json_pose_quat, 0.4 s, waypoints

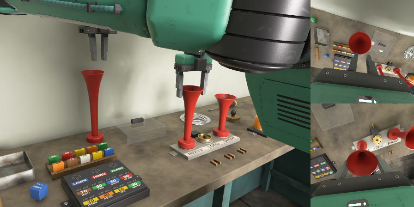R 468 -31 208, 0 -1 -100, -14 -99 1, 78. L 675 194 304, 1 0 -100, 11 -99 0, 25. Base. Camera -103 508 412, 78 -55 -30, -56 -83 4
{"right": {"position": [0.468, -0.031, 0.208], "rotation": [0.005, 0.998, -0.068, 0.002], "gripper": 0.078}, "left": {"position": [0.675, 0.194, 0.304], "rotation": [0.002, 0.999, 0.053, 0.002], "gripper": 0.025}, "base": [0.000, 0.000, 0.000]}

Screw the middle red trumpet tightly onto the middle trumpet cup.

{"right": {"rotation": [0.002, 0.868, -0.497, 0.002], "gripper": 0.072}, "left": {"rotation": [0.001, 0.999, 0.053, 0.003]}}
